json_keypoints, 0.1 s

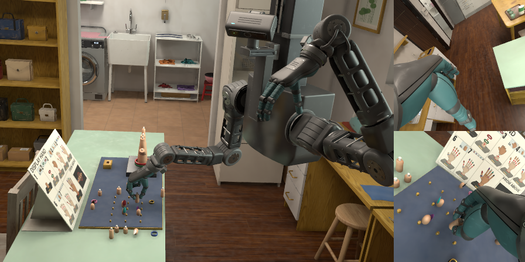R 444 -316 68, 1 -1 -100, 93 -37 1, 11, tips 15 33 124, 24 59 125, 7 59 125, -10 40 61. L 338 408 672, 0 0 -100, -100 0 0, 96, tips 15 12 123, 21 -106 124, 4 -106 125, -13 -107 122. Base. Camera 980 1189 980, -44 -83 -35, -89 45 7
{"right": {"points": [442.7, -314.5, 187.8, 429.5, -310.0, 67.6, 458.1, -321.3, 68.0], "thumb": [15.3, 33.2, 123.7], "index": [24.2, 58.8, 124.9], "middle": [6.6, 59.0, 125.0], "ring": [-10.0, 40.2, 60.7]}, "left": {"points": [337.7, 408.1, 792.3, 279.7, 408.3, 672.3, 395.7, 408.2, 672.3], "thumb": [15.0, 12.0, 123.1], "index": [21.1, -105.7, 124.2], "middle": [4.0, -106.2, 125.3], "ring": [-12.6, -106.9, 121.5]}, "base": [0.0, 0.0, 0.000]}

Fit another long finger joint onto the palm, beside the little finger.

{"right": {"points": [431.0, -344.3, 225.8, 423.2, -341.1, 105.7, 441.8, -348.5, 105.9], "thumb": [16.1, 39.6, 122.1], "index": [23.3, 55.1, 123.9], "middle": [6.5, 55.9, 123.9], "ring": [-10.0, 41.2, 57.7]}, "left": {"points": [337.9, 407.9, 792.0, 279.9, 408.0, 672.0, 395.9, 407.9, 672.0]}, "base": [-0.1, -0.1, 0.000]}
